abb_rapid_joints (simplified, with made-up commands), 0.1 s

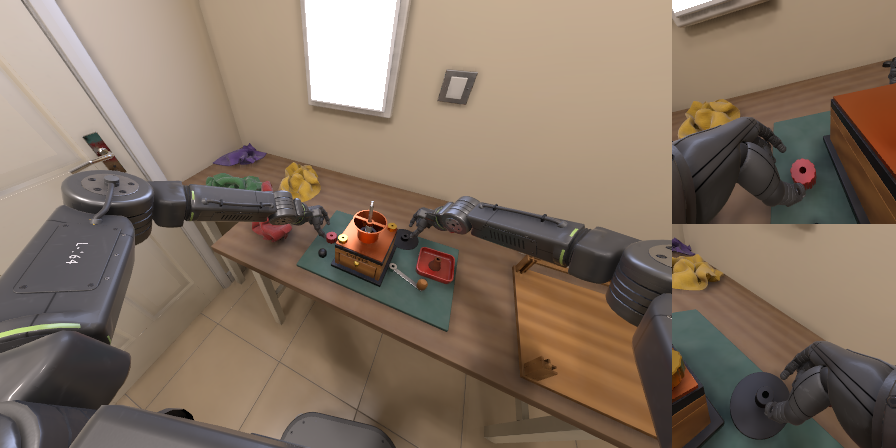R joints 86 34 -109 74 71 -29 62, 663 -137 63, 0 34 -94, 100 0 0, 21, tips 12 16 105, 13 62 105, 5 37 62, -8 34 55, -18 33 50. L joints 92 40 -120 88 60 -22 82, 619 134 64, 0 -44 -90, -100 0 0, 29, tips 13 -10 104, 13 -68 105, 6 -36 62, -8 -33 56, -18 -33 50. Torso joints 705. Base. Camera 135 14 578, 70 13 -70, 18 -98 0
T_ROB_R: MoveAbsJ [85.6,34.5,-109.3,74.4,70.9,-29.3,62.0], v10, fine, tool0;
T_ROB_R: g_MoveTo 20.7;
T_ROB_R: Set_thumb [12.3,16.1,104.8];
T_ROB_R: Set_index [12.9,62.4,105.1];
T_ROB_R: Set_middle [5.3,36.5,62.1];
T_ROB_R: Set_ring [-8.4,34.2,55.2];
T_ROB_R: Set_little [-18.2,33.0,50.0];
T_ROB_L: MoveAbsJ [91.7,39.9,-119.8,87.7,60.2,-21.7,81.7], v10, fine, tool0;
T_ROB_L: g_MoveTo 29.3;
T_ROB_L: Set_thumb [12.5,-10.4,103.9];
T_ROB_L: Set_index [12.6,-68.3,105.1];
T_ROB_L: Set_middle [5.6,-36.4,61.9];
T_ROB_L: Set_ring [-8.3,-33.5,55.6];
T_ROB_L: Set_little [-18.0,-32.9,50.0];
Set_torso [704.6];
Set_base [0.0,0.0,0.0];

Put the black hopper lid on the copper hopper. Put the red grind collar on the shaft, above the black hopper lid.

T_ROB_R: MoveAbsJ [84.9,34.0,-109.3,73.7,70.4,-28.8,62.4], v30, fine, tool0;
T_ROB_R: g_MoveTo 20.8;
T_ROB_R: Set_thumb [12.5,16.6,105.0];
T_ROB_R: Set_index [12.9,62.5,105.1];
T_ROB_R: Set_middle [5.3,36.5,62.2];
T_ROB_R: Set_ring [-8.4,34.2,55.4];
T_ROB_R: Set_little [-18.1,33.1,49.6];
T_ROB_L: MoveAbsJ [90.6,39.4,-119.2,87.1,58.9,-21.7,82.6], v50, fine, tool0;
T_ROB_L: Set_thumb [12.6,-10.2,103.9];
T_ROB_L: Set_index [12.6,-68.0,105.1];
T_ROB_L: Set_middle [5.6,-36.4,62.0];
T_ROB_L: Set_ring [-8.3,-33.5,55.0];
T_ROB_L: Set_little [-17.8,-32.9,50.1];
Set_base [0.1,-0.1,0.0];
